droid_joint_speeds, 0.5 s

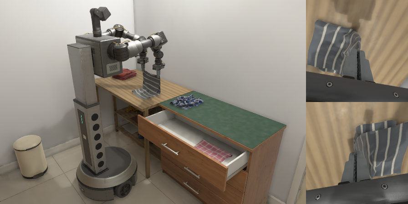R joints 99 5 -123 74 -61 18 70, 593 -101 957, -1 0 -100, -100 -1 1, 3. L joints 101 7 -121 76 -63 18 71, 592 109 977, 0 0 -100, 100 1 0, 3. Torso joints 808. Base. Camera -935 -1616 1670, 63 66 -41, 72 -70 -2

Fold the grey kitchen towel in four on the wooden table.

[-0.14, -0.15, -0.12, -0.44, 0.06, 0.14, -0.21, 1.00, -0.13, -0.13, -0.11, -0.41, 0.06, 0.11, -0.21, 1.00, 0.000, 0.000, 0.000, 0.000]
